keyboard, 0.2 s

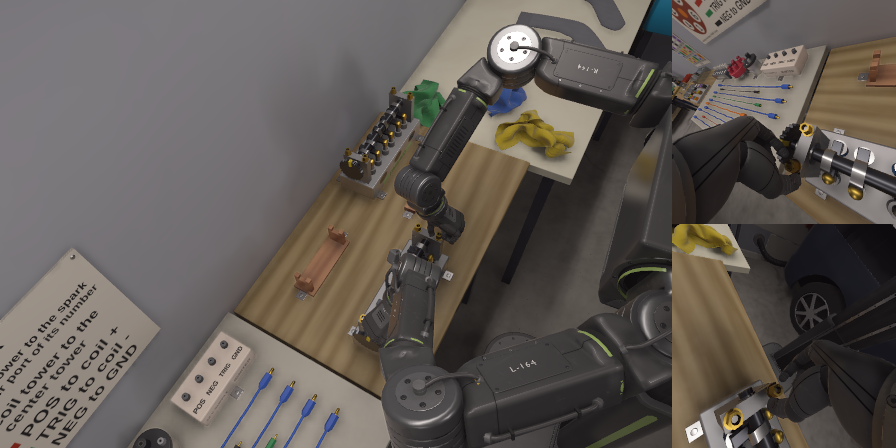R 141 948 586, -20 98 2, 98 21 -8, 13, tips 12 21 104, 13 58 105, 6 36 62, -8 34 55, -18 33 50. L 4 948 366, 19 98 9, 87 -21 45, 14, tips 12 -21 104, 13 -58 105, 5 -37 62, -8 -34 55, -18 -32 50. Base. Camera 1108, -8 83 55, 99 10 0

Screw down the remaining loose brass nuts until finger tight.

R> f3 x7 thumb 0 2 0 index 0 -3 0 L> f3 x6 thumb 0 -2 0 index 0 2 0
